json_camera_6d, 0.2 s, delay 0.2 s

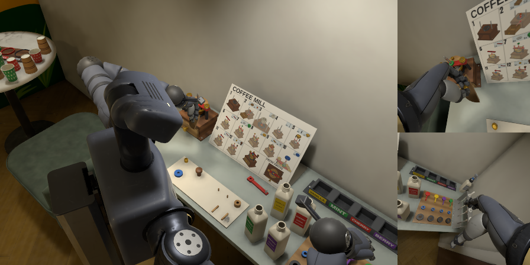R 347 303 830, 1 72 70, 91 -29 28, 96, tips 15 -12 123, 21 106 124, 4 106 125, -13 107 122, -28 104 102. L -21 -62 1450, 12 74 66, -34 66 -67, 5, tips 15 -36 124, 24 -54 125, 6 -57 125, -11 -43 56, -22 -42 51. Base. Camera 1939, -1 -72 -70
{"right": {"position": [0.347, 0.303, 0.830], "rotation": [-0.406, -0.633, 0.659, 0.914, -0.290, 0.284], "gripper": 0.096, "thumb": [0.015, -0.012, 0.123], "index": [0.021, 0.106, 0.124], "middle": [0.004, 0.106, 0.125], "ring": [-0.013, 0.107, 0.122], "little": [-0.028, 0.104, 0.102]}, "left": {"position": [-0.021, -0.062, 1.450], "rotation": [0.933, 0.144, -0.330, -0.339, 0.656, -0.674], "gripper": 0.005, "thumb": [0.015, -0.036, 0.124], "index": [0.024, -0.054, 0.125], "middle": [0.006, -0.057, 0.125], "ring": [-0.011, -0.043, 0.056], "little": [-0.022, -0.042, 0.051]}, "base": [0.000, 0.000, 0.000]}

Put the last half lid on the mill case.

{"right": {"position": [0.347, 0.303, 0.830], "rotation": [-0.406, -0.633, 0.659, 0.914, -0.291, 0.284], "gripper": 0.096, "thumb": [0.015, -0.012, 0.123], "index": [0.021, 0.106, 0.124], "middle": [0.004, 0.106, 0.125], "ring": [-0.013, 0.107, 0.122], "little": [-0.028, 0.104, 0.102]}, "left": {"position": [-0.029, -0.106, 1.467], "rotation": [0.988, -0.150, -0.021, 0.089, 0.689, -0.719], "gripper": 0.000, "thumb": [0.016, -0.044, 0.122], "index": [0.022, -0.049, 0.123], "middle": [0.006, -0.052, 0.123], "ring": [-0.011, -0.043, 0.056], "little": [-0.022, -0.042, 0.051]}, "base": [0.000, 0.000, 0.000]}
